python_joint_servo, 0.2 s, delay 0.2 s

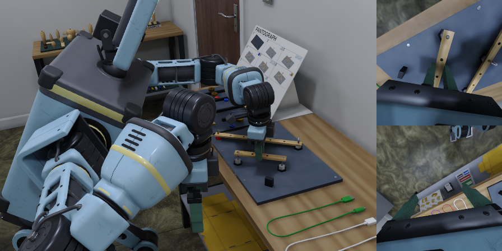R joints 146 81 -82 125 -67 114 -130, 349 -384 231, 0 -1 -100, 0 100 -1, 110. L joints 116 18 -84 90 81 -98 53, 529 59 54, 3 8 -100, 32 94 9, 19. Torso joints 341. Base. Camera 386 -995 744, -6 88 -48, 100 3 -8
right.servo_j([2.550, 1.411, -1.427, 2.186, -1.169, 1.984, -2.277])
right.gripper.move(0.110)
left.servo_j([2.024, 0.310, -1.458, 1.579, 1.420, -1.718, 0.925])
left.gripper.move(0.019)
torso.move(0.341)
base.move(0.000, 0.000, 0.000)

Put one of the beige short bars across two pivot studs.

right.servo_j([2.550, 1.410, -1.427, 2.186, -1.169, 1.984, -2.276])
left.servo_j([2.031, 0.274, -1.492, 1.571, 1.384, -1.751, 0.950])
left.gripper.move(0.000)
